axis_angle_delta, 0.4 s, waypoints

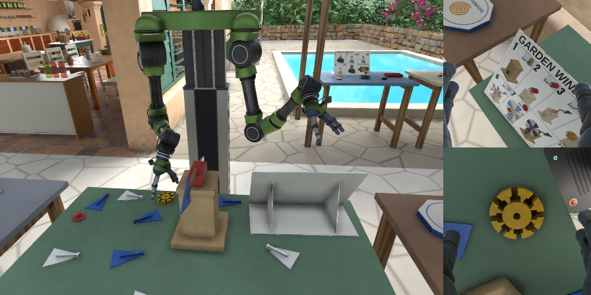R 378 -134 68, 0 0 -100, -90 44 0, 126, tips 0 -75 146, 12 74 147, -12 74 147. L 380 563 360, 54 50 -68, 72 -69 6, 126, tips 0 75 145, 12 -74 147, -12 -74 147. Base. Camera 1417 260 797, -89 -11 -44, -11 99 -2

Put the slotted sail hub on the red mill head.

right position: 0.0 -0.1 -1.3; thumb: 0.0 0.2 0.0; index: 0.0 -0.3 0.0; middle: 0.0 -0.3 0.0
left position: 0.0 0.0 0.0
base: 0.0 0.0 0.0
